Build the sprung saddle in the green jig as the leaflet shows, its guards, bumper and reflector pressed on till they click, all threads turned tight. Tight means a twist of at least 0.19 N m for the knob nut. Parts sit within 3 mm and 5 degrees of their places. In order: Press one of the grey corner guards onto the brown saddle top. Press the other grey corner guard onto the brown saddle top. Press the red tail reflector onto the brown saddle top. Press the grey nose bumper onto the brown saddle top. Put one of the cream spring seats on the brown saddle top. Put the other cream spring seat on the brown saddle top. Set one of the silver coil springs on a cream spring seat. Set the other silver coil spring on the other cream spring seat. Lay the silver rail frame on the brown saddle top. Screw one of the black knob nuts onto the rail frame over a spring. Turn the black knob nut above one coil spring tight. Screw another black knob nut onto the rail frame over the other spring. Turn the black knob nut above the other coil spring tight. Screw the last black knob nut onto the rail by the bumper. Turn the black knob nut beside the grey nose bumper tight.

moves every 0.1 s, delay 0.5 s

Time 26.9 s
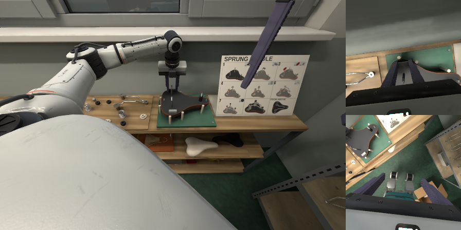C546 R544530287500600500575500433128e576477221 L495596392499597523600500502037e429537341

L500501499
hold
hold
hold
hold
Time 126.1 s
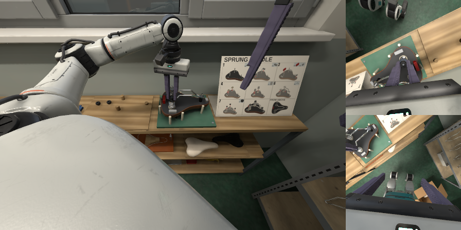C546 R544531287500600500575500434128e576477221 L495584358500600500411500546022e424534340

hold
L500500500500496500500
L500500500499476500500
Re500501500 L500500500500455500500e500497500
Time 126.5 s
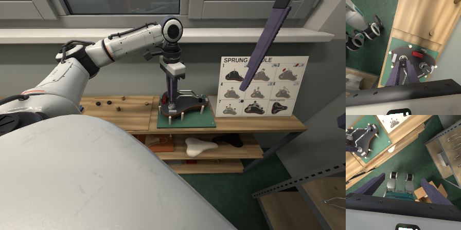C546 R544531287500600500575500433128e576477221 L495584358500600500463500593032e424535340

L500500500500446500500
L500500499500444500500
L500500500500444500500
Re500501500 L500500500500445501500e500497500
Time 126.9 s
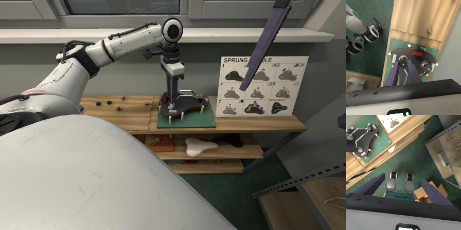C546 R544531287500600500575500433128e576477221 L495584358500600499441501581030e424535340

L500500500500445501500
L500500500500444500500
L500500500500444500500
L500500500500445500500
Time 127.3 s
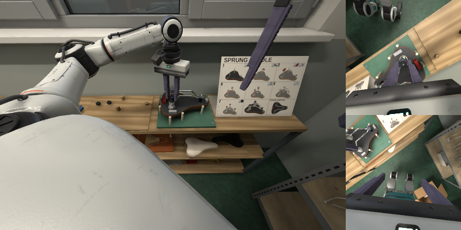C546 R544531287500600500575500433128e576477221 L495584358501600500402501519030e424535340

Re500501500 L500500500500445500500e500497500
L500500500500444500500
L500500500500444500500
L500500500500445501500
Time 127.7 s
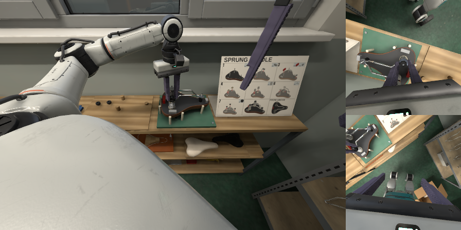C546 R544530287500600500575500433128e576477221 L495584358500600500428500430030e424534340

L500500500499445500500
L500500500500445500500e499498499
L500500500500444501500
L501499500500444500500
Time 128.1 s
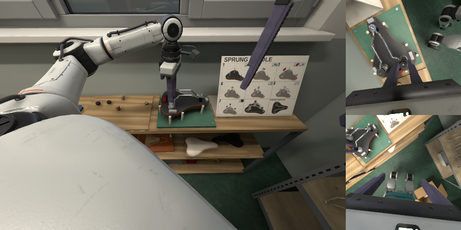C546 R544530287500600500575500433128e576477221 L495584358500600500495500400030e424534340

L500500500500445500500
L499500500500445500500e498497499
L500500500500445500500
L500500500500448500500
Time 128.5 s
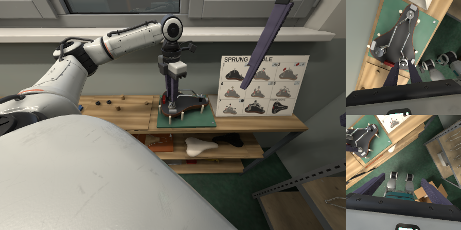C546 R544530287500600500575500433128e576477221 L495583358500600500572500431030e424533340

L500500500500468500500
hold
L500500500500499500500
hold
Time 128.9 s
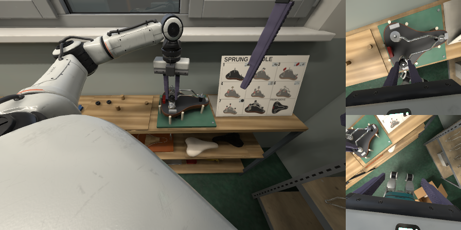C546 R544530287500600500575500433128e576477221 L495583358500600500600500509030e424532340

L500500500500500500470
hold
hold
hold
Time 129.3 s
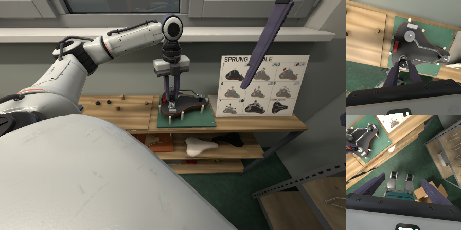C546 R544530287500600500575500433128e576477221 L495583358500600500593500537030e424533340

L500500500
hold
L500500500500504500500
L500500500500523500500
L500500500500539500500
L500500500500528500500
hold
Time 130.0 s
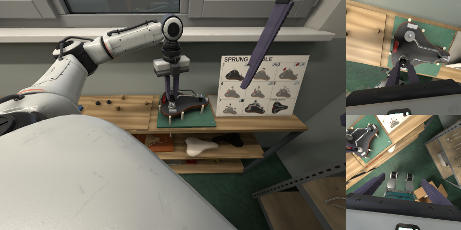C546 R544530287500600500575500433128e576477221 L495583358500600500593500537022e424533340

L500500500500501500500
hold
L500500500500504500500
L500500500499521500500e498497499
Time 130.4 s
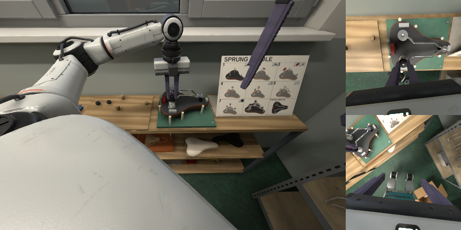C546 R544530287500600500575500433128e576477221 L495583358500600500600500501022e424533340

L500500500499539500500
L500500500500547500500
L500500500500549500500
L500500500499549500500
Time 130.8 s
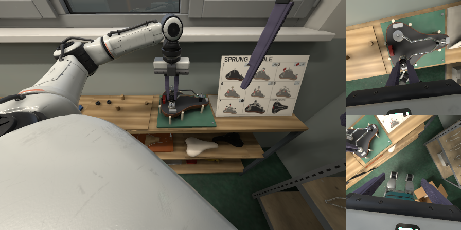C546 R544530287500600500575500433128e576477221 L495583358500600500600500497022e424533340

L500500500499548500500
L500500500500548499500e498498499
L500500500499549499500
L500500500499549500500
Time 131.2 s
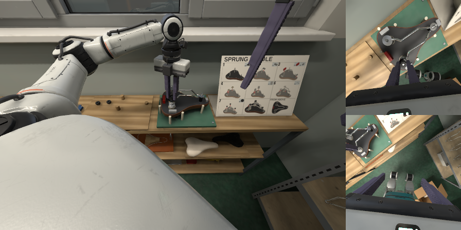C546 R544530287500600500575500433128e576477221 L495583358500600500581500442022e424533340

L501500499500549500500
L500500499500550500500
L500500500499547500500
L500500499499529500500
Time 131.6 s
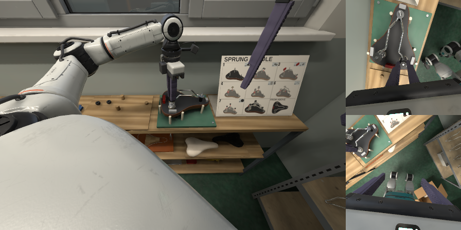C546 R544530287500600500575500433128e576477221 L495583358500600500520500402022e424533340

L501500499500511500500
Le499496499
hold
hold
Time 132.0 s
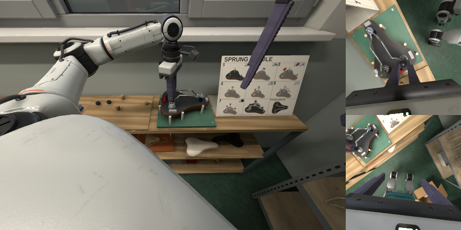C546 R544530287500600500575500433128e576477221 L495583358500600500442500418022e424534340

L500500499499501500510
L501500499499501500508
hold
hold
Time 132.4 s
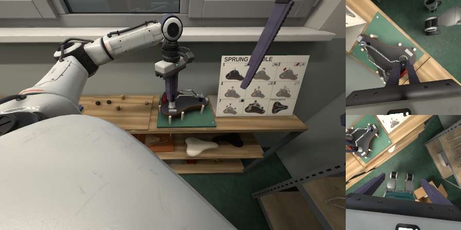C546 R544530287500600500575500433128e576477221 L495583358500600500436500424022e424533340

hold
hold
hold
hold
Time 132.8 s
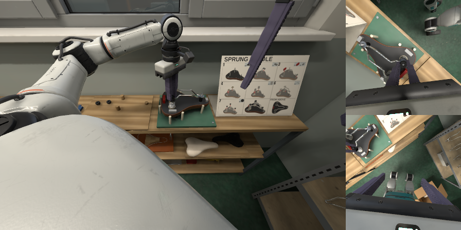C546 R544530287500600500575500433128e576477221 L495583358501600500435500424032e424533340

L498492501500497500500
L494485502500492500500
L478487505499483499500
L461494510499475498500
L451504513499474498500
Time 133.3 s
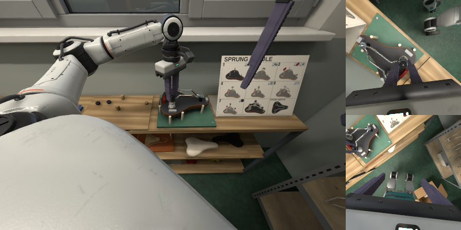C546 R544530287500600500575500433128e576477221 L495583358500600499435500424030e424533340

L449513513499475498500
L448516513499476498500
L447516513500477499500
L447516514500477499500
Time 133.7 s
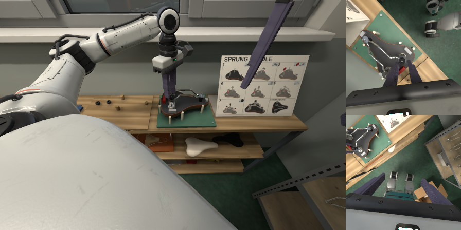C546 R544530287500600500575500433128e576477221 L488579360502600499450500413030e416532337

L448516514500477499500
L448516514500476498500
L447516513500476498500
L447516513501477499500
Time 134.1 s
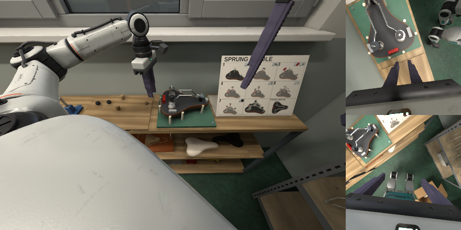C546 R544530287500600500575500433128e576477221 L462585366506600499492500400030e398534325

L448516514501477499500e485500479
L448516514501477499500e488502483
L448516514502477499500
L450517513502477499500
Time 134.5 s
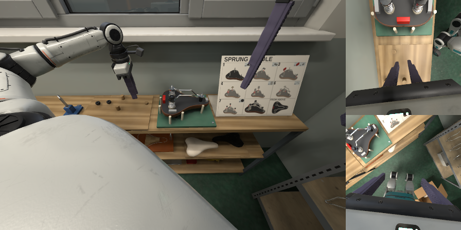C546 R544530287500600500575500433128e576477221 L441591372509600501524499403030e386533313

L455518511501478499500
L469516508501483500500
L483513504501489500500
L493507502501495500500
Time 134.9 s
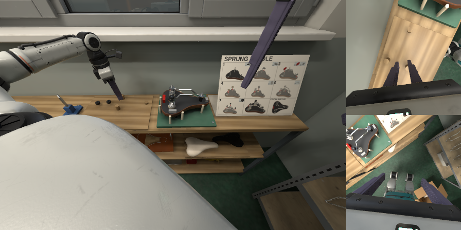C546 R544530287500600500575500434128e576477221 L418599378510599506556499417030e380532305

hold
hold
hold
hold
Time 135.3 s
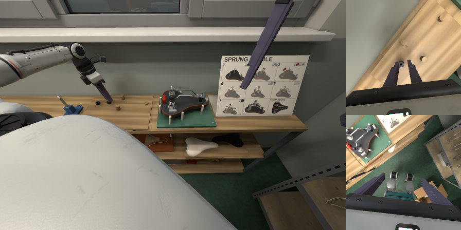C546 R544530287500600500575500433128e576477221 L401607382509599510579499439030e379532302

L501504500500499501500
L501508500
L501510500501499500500
L500509500
hold
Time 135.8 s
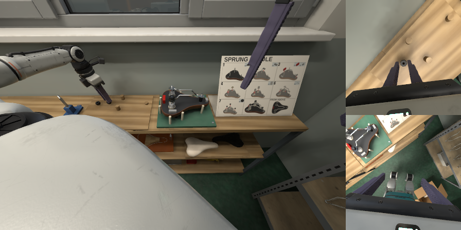C546 R544530287500600500575500433128e576477221 L400607383509599511580499439030e379532302

hold
L500500500500500501470
hold
hold
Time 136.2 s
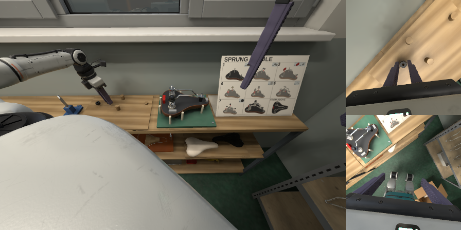C546 R544530287500600500575500433128e576477221 L400611383508599512581500441030e379532302

hold
hold
hold
hold
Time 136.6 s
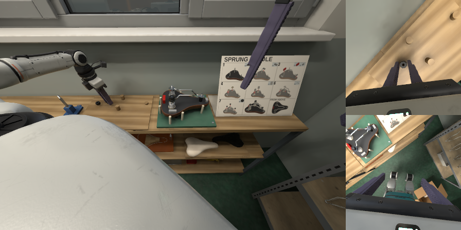C546 R544530287500600500575500433128e576477221 L400611383507599512581501441022e379532302

hold
L503491500
L510482500
L527476500500498500500
L544474500
L554476500499498500500
L558479500499498499500
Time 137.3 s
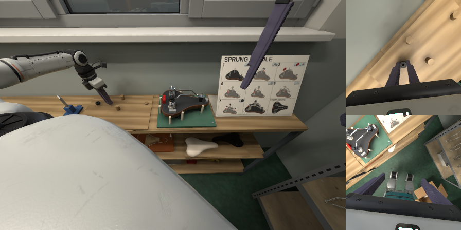C546 R544530287500600500575500433128e576477221 L401610383507599512581501441022e379532302

L559480500500498499500
L559480499500498500500
L559480500500498500500
L559480500500498499500
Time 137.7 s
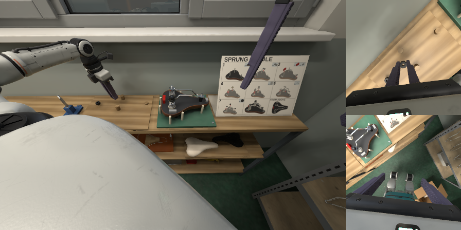C546 R544530287500600500575500433128e576477221 L418599383507599512582501443022e381532307

L559479500500498499500
Re500500500 L559479500500498500500e538498531
L558480500500498500500
L558480500500498500500
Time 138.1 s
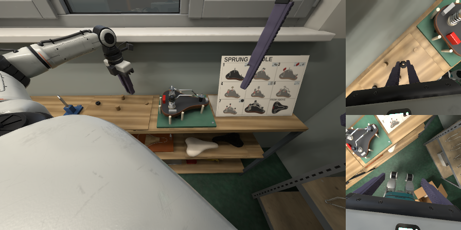C546 R544530287500600500575500433128e576477221 L448589382507599512584501446022e391533319

L558484500500498500500
L554489500500498499500
L537501500
L518511500501499500500
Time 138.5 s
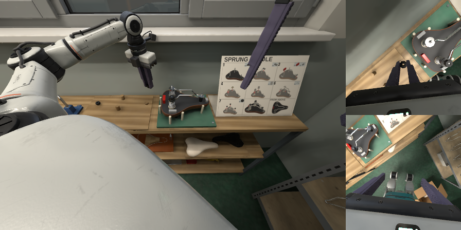C546 R544530287500600500575500433128e576477221 L471580382506599512586501449022e407533332

L506510500
L502503500500500499500
hold
hold
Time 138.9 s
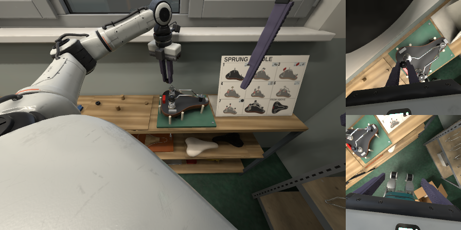C546 R544530287500600500575500433128e576477221 L493576382506599512587500451022e425532340

hold
hold
hold
L500501500
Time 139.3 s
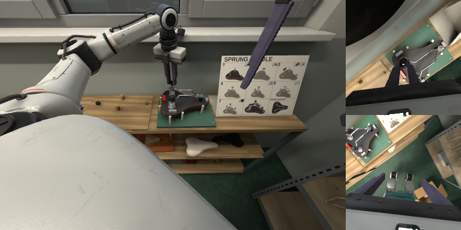C546 R544530287500600500575500433128e576477221 L495579382506599512588500452022e426532341

L500502500500501500500
L500504500
L500505500
L500506500
L499506500
L499506500
L500505500
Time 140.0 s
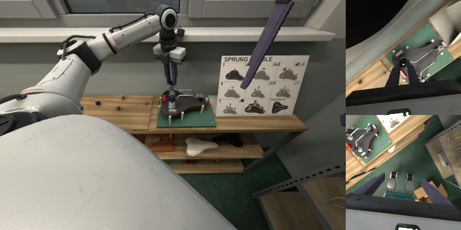C546 R544530287500600500575500433128e576477221 L495579382507599512587500451022e426533340

L500503499
hold
hold
L500501500499500500510
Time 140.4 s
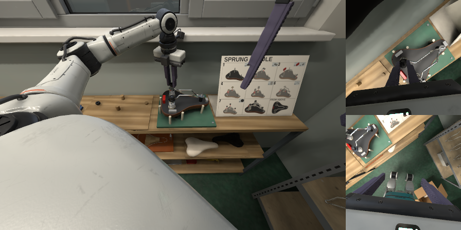C546 R544530287500600500575500433128e576477221 L495582382507599512587500451022e425534340

L500501500499500500508
hold
hold
L500500500499498500500
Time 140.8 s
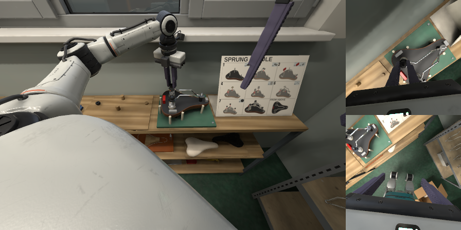C546 R544530287500600500575500433128e576477221 L495583382506599512587500451022e426534340

L500501500493488503500
L500501500488475505500e527494506
L501500500491459503500
L500499500497448501500
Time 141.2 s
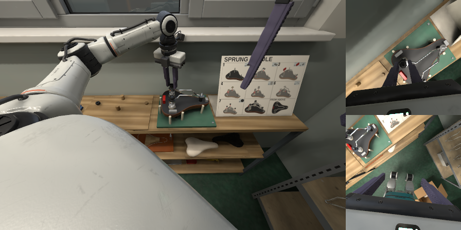C546 R544530287500600500575500433128e576477221 L495583382506599512587500451032e426534340

L499500499500444500500
L500500500501443500500
L500500500501443500500e499498500
L500501500500442500500
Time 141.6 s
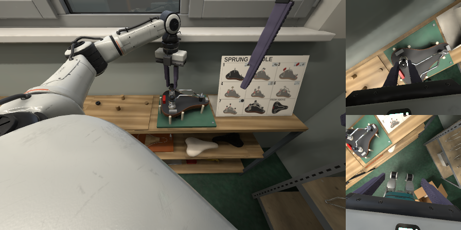C546 R544530287500600500575500433128e576477221 L495583382500600501597500477030e433532342

L500500500500442500500
L500500500500444500500
L500500500500448500500
L500500500500455500470e501497500
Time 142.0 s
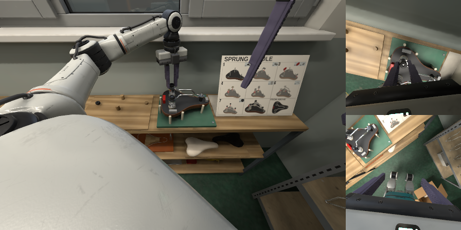C546 R544529287500600500575500434128e576477221 L495583382500600500580500559030e433533342

L500500500501473500500
L500499500501491500500
L500500500
hold
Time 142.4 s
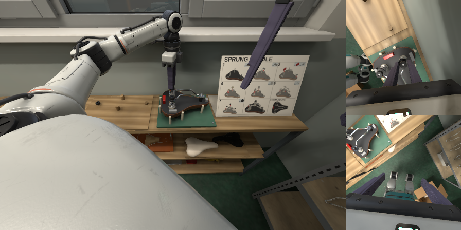C546 R544530287500600500575500433128e576477221 L494583382500600500497500600030e434534342

hold
L500500500500504500500
L500500500499524500500
L500500500499546500500
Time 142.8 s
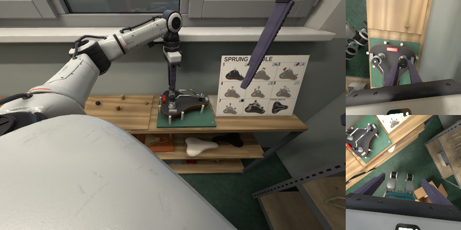C546 R544530287500600500575500433128e576477221 L494583382500600500473500596022e433533342

L500500500499555500500
L500500500499556500500
L500500500499557500500e501497500
L500500500499557500500
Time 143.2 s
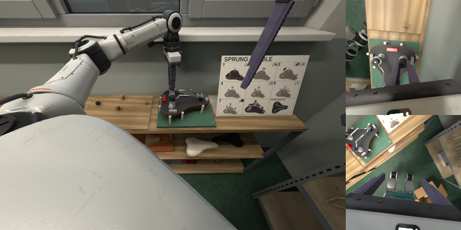C546 R544530287500600500575500433128e576477221 L494583382500600500489500599022e433533342

L500501500499556500500
L500501500499556500500
L500501500499557501500e502499500
L500501500499557501500
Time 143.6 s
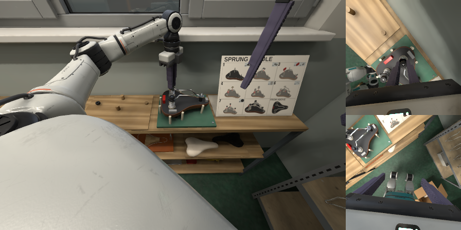C546 R544530287500600500575500434128e576477221 L494583382500600500568500573022e433533342

L500501500500557501500
Re500501500 L500501500500557501500e501497500
L500501500499556501500
L500500500500556500500
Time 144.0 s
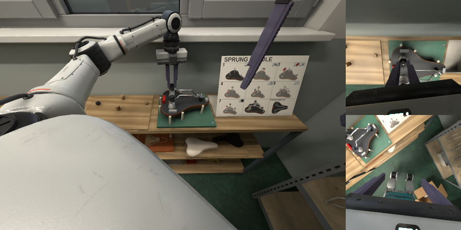C546 R544530287500600500575500434128e576477221 L495583382500600500600500495022e433533342

L500500500500557500500
L500500500500553500510
L500500500500532500508
L500500500500511500500
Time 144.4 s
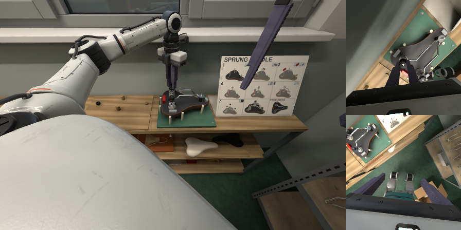C546 R544530287500600500575500433128e576477221 L494583382500600500560500420022e433533342

hold
hold
hold
L500500500500496500500
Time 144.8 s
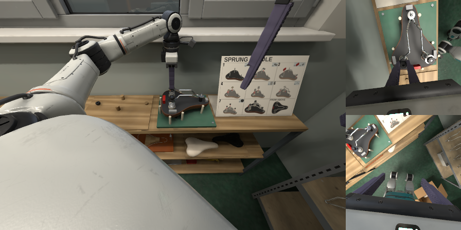C546 R544530287500600500575500433128e576477221 L494583382500600500493500400022e433533342

L500500500500475501500e501497500
L500500500500453501500
L501500500500444500500
L500501500500442500500
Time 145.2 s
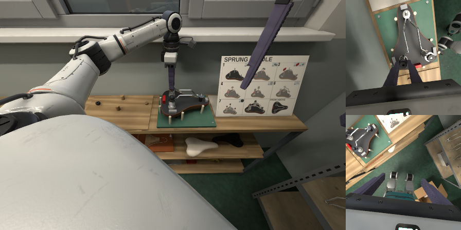C546 R544530287500600500575500433128e576477221 L494583382500600500492500400030e433533342

L500500500501441500500e499499499
L500500500501441500500
L500499500500442500500
L500500500500442500500
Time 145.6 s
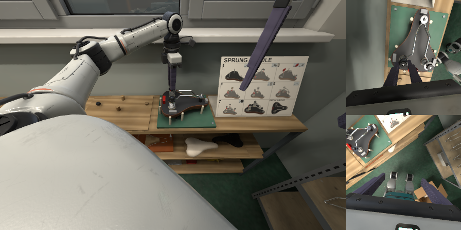C546 R544531287500600500575500433128e576477221 L495584382500600500559500419030e434534342

L500500500500442500500e499499499
L500500500500442500500
L500499500500442500500
L500500500500442500500e499499499
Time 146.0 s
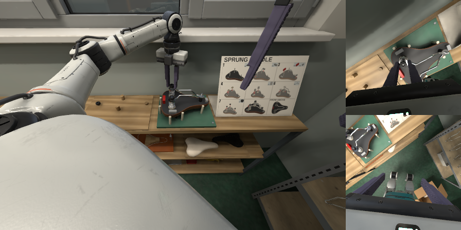C546 R544530287500600500575500433128e576477221 L495584382500600500599500485030e433534342

L500500500501442500500
L500500500501446500500
L500500500500467500500
L500500500500489500500
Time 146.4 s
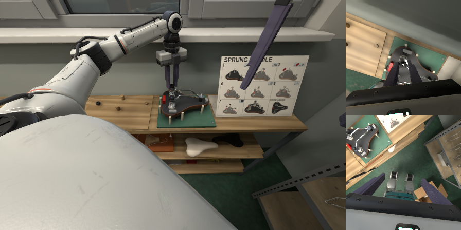C546 R544530287500600500575500433128e576477221 L495584382500600500566501575030e434534342

hold
hold
L500500500500500500470
hold
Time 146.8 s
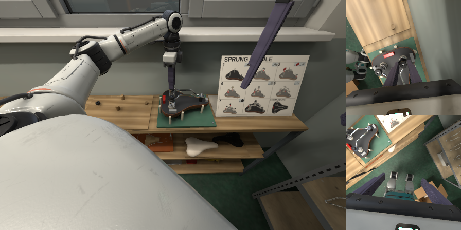C546 R544530287500600500575500433128e576477221 L495583382500600500508500600030e434533342

hold
hold
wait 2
L500500500500504500500
L500500500500525500500
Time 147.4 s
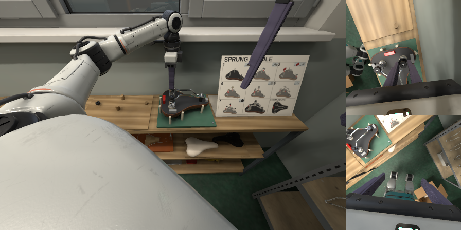C546 R544530287500600500575500433128e576477221 L495583382500600500508500600030e433533342

L500500500499547500500
L500500500499557500500e501498500
L500500500499558500500
L500500500499558500500
